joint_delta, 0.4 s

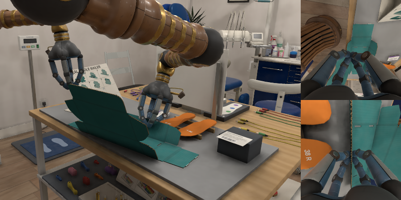R joints 13 75 -97 65 100 -95 -85, 656 2 886, -45 -2 -89, -66 68 32, 9, tips 0 -13 180, 15 1 180, 1 15 180, -13 0 180. L joints 78 80 -92 135 87 -86 -76, 482 285 1030, 1 -21 -98, 67 72 -15, 0, tips 0 8 178, 13 -1 180, 0 -10 179, -14 -1 179. Torso joints 376. Base. Camera -178 -658 1308, 75 59 -29, 63 -78 3

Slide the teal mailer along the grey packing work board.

R500500500500500500500491t500525484i465499475m499465475r533500475 L500500500500499500501500t500497499i495500497m500505498r505500497 B500500500
